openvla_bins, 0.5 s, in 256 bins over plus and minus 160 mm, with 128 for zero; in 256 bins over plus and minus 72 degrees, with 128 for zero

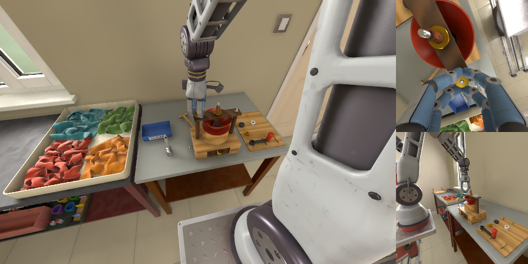R -3 -78 555, 0 68 73, -23 71 -66, 0, tips 19 -4 145, 18 7 146, -18 4 146, -18 -7 146. Camera 583, 0 -68 -73

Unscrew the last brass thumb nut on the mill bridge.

128 128 128 128 102 100 0 127 125 130 128 132 131 128 132 131 128 124 131
